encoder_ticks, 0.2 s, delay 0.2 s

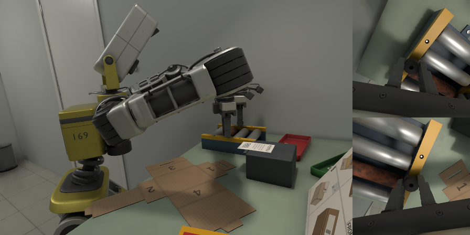R joints 114 33 -103 102 -71 86 -98, 423 -113 75, 0 0 -100, -28 -96 0, 26. L joints 113 -6 -121 46 -50 84 13, 545 -11 75, 0 0 -100, -50 -87 0, 26. Torso joints 241. Base. Camera 80 -738 301, 24 95 -21, 96 -26 -9
3344,2425,875,3212,1245,3030,938,26,3333,1982,666,2572,1479,3006,2199,26,241,0,0,2048

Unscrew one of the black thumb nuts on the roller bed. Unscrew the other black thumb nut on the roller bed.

3356,2423,861,3212,1254,3021,1033,41,3329,1983,675,2567,1468,3012,2099,41,240,0,0,2048
